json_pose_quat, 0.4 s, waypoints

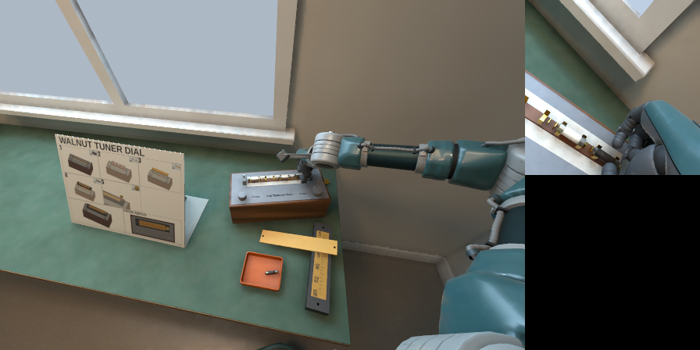R 555 -269 923, 0 0 -100, 98 -18 0, 9, tips 18 30 107, 18 64 108, 6 43 74, -10 40 66, -21 39 59. Base. Camera 130 -25 1432, 66 -17 -73, -26 -97 0
{"arm": {"position": [0.555, -0.269, 0.923], "rotation": [0.000, 0.768, 0.641, 0.003], "gripper": 0.009, "thumb": [0.018, 0.030, 0.107], "index": [0.018, 0.064, 0.108], "middle": [0.006, 0.043, 0.074], "ring": [-0.010, 0.040, 0.066], "little": [-0.021, 0.039, 0.059]}, "base": [0.000, 0.000, 0.000]}

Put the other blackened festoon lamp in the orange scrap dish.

{"arm": {"position": [0.555, -0.269, 0.911], "rotation": [0.001, 0.767, 0.641, 0.002], "gripper": 0.000, "thumb": [0.018, 0.035, 0.107], "index": [0.019, 0.054, 0.108], "middle": [0.006, 0.044, 0.075], "ring": [-0.010, 0.040, 0.065]}}
